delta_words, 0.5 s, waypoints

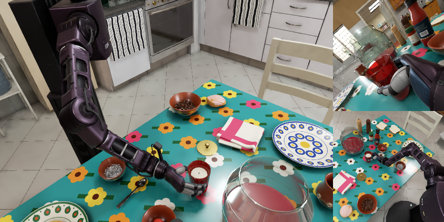R 61 633 438, 96 18 20, 20 0 -98, 55, tips 12 6 105, 17 74 106, 3 73 105, -11 73 102, -23 71 92. Camera 693, -5 62 78, 100 8 0

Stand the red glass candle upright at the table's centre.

R down 3 tipaway 0 close 15t501522496i500488499m500493499r500497500l500499500
